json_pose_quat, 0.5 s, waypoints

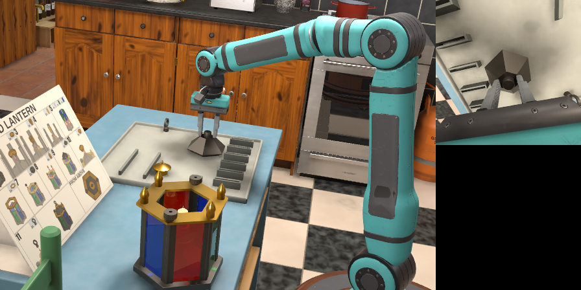R 454 -478 69, 0 0 -100, 93 -36 0, 35. Camera 789 1118 731, -21 -89 -39, -98 19 8
{"arm": {"position": [0.454, -0.478, 0.069], "rotation": [0.002, -0.824, -0.567, 0.000], "gripper": 0.035}}

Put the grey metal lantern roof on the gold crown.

{"arm": {"position": [0.454, -0.479, 0.069], "gripper": 0.000}}
